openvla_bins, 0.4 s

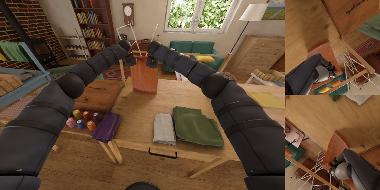R 87 -260 682, 7 -61 79, 0 79 61, 0, tips 15 40 125, 22 53 126, 4 50 125, -13 48 122, -27 49 109. L -93 -280 704, 7 -62 78, 0 -79 -62, 0, tips 14 -44 125, 22 -54 127, 2 -53 127, -13 -48 122, -28 -49 109. Base. Head 0 41. Camera 1437, 0 -75 -66

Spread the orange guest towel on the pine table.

119 194 107 101 127 129 0 128 128 128 128 128 128 128 128 128 128 128 128 128 128 128 118 195 106 99 127 129 0 128 128 128 128 128 128 128 128 128 128 128 128 128 128 128 128 128 128 128 128
